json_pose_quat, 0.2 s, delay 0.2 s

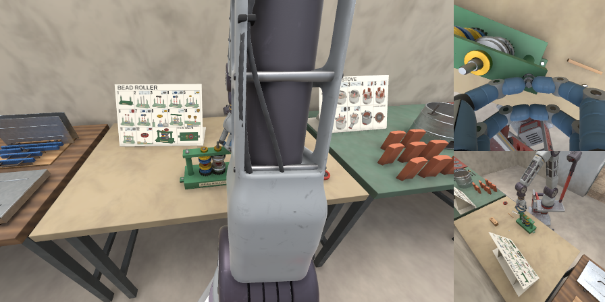R 547 -330 144, 0 0 -100, -43 -90 0, 7, tips 18 -12 131, 18 11 131, -18 6 130, -18 -6 129. Head -56 37. Camera 283 118 530, 45 -66 -60, -82 -57 0
{"arm": {"position": [0.547, -0.330, 0.144], "rotation": [0.002, 0.976, -0.220, 0.000], "gripper": 0.007, "thumb": [0.018, -0.012, 0.131], "index": [0.018, 0.011, 0.131], "middle": [-0.018, 0.006, 0.130], "ring": [-0.018, -0.006, 0.129]}, "head": [-0.969, 0.646]}

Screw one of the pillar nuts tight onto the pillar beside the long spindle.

{"arm": {"position": [0.555, -0.322, 0.143], "rotation": [0.003, 0.853, -0.522, -0.001], "gripper": 0.000, "thumb": [0.018, 0.000, 0.124], "index": [0.018, -0.009, 0.118], "middle": [-0.018, -0.010, 0.119], "ring": [-0.018, 0.009, 0.119]}, "head": [-0.966, 0.646]}
